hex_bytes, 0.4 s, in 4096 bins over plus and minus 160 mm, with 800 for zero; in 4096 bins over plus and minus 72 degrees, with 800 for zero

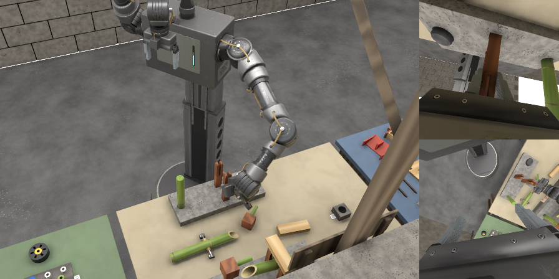R -157 897 1258, 0 100 0, 88 0 -47, 110. L 114 1405 1060, -29 70 65, -91 -1 -41, 29. Base. Camera 1551, 2 72 69, 100 -3 0

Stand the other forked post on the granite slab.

8008008008008008000008637FD860800800800DBF800800800
